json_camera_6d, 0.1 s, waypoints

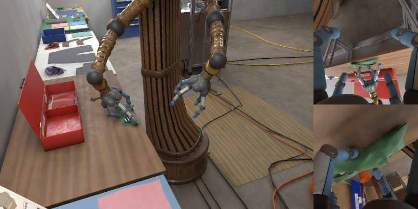R -200 37 1358, 39 61 69, 69 -69 22, 58, tips 0 -38 178, 144 0 159, 0 39 179, -146 0 157. L 153 -9 1238, -48 71 52, 48 71 -52, 160, tips 0 89 179, 90 0 179, 0 -90 179, -90 0 179. Base. Camera 1599, -3 -86 -51
{"right": {"position": [-0.200, 0.037, 1.358], "rotation": [-0.614, -0.387, 0.688, 0.687, -0.692, 0.224], "gripper": 0.058, "thumb": [0.000, -0.038, 0.178], "index": [0.144, 0.000, 0.159], "middle": [0.000, 0.039, 0.179], "ring": [-0.146, 0.000, 0.157]}, "left": {"position": [0.153, -0.009, 1.238], "rotation": [0.738, -0.003, 0.674, 0.478, 0.707, -0.521], "gripper": 0.160, "thumb": [0.000, 0.089, 0.179], "index": [0.090, 0.000, 0.179], "middle": [0.000, -0.090, 0.179], "ring": [-0.090, 0.000, 0.179]}, "base": [0.000, 0.000, 0.000]}

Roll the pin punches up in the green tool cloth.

{"right": {"position": [-0.196, 0.028, 1.352], "rotation": [-0.615, -0.386, 0.688, 0.683, -0.696, 0.220], "gripper": 0.065, "thumb": [0.000, -0.045, 0.180], "index": [0.147, 0.000, 0.157], "middle": [0.000, 0.040, 0.179], "ring": [-0.148, 0.000, 0.157]}, "left": {"position": [0.153, -0.009, 1.238], "rotation": [0.737, -0.004, 0.676, 0.480, 0.707, -0.519], "gripper": 0.159, "thumb": [0.000, 0.090, 0.179], "index": [0.090, 0.000, 0.178], "middle": [0.000, -0.089, 0.178], "ring": [-0.090, 0.000, 0.178]}, "base": [0.000, 0.000, 0.000]}
